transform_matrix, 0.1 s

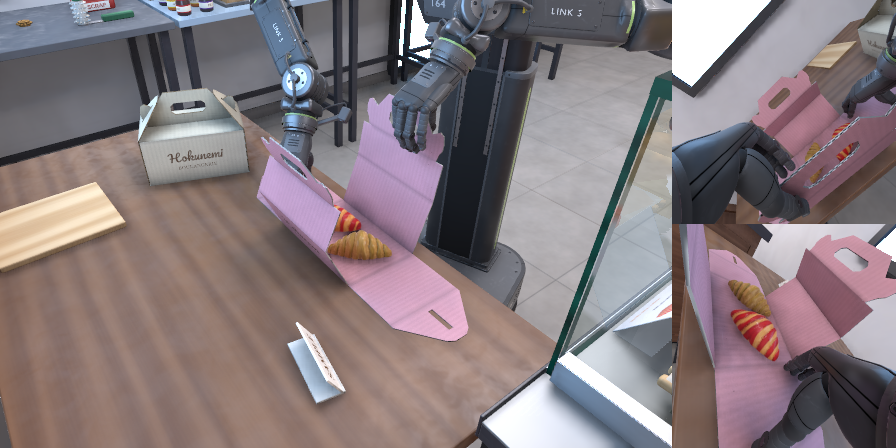R 586 -100 12, 3 1 -100, 94 34 4, 81, tips 13 -11 102, 18 88 105, 3 90 105, -11 90 102, -24 87 87. L 575 108 180, 2 0 -100, -93 36 -2, 29, tips 12 -4 104, 17 -46 106, 3 -45 106, -10 -47 102, -24 -48 92. Base. Camera 1209 402 539, -66 -45 -60, -56 83 -1
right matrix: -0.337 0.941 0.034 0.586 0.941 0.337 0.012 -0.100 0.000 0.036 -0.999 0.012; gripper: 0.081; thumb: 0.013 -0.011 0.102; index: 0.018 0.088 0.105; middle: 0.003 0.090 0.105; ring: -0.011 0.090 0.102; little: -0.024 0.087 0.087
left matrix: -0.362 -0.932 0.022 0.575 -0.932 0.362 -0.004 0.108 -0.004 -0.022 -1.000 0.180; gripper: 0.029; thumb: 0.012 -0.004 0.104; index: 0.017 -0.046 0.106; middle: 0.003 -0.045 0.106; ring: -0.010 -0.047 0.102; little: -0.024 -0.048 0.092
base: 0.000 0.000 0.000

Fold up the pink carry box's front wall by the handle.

right matrix: -0.339 0.941 0.021 0.587 0.941 0.339 0.010 -0.100 0.003 0.023 -1.000 0.004; gripper: 0.073; thumb: 0.014 -0.006 0.103; index: 0.018 0.089 0.104; middle: 0.004 0.091 0.107; little: -0.024 0.087 0.086
left matrix: -0.362 -0.928 -0.091 0.592 -0.932 0.360 0.037 0.100 -0.002 0.098 -0.995 0.183; gripper: 0.020; thumb: 0.013 -0.014 0.104; index: 0.017 -0.042 0.105; middle: 0.003 -0.044 0.105; ring: -0.010 -0.041 0.102; little: -0.024 -0.042 0.092
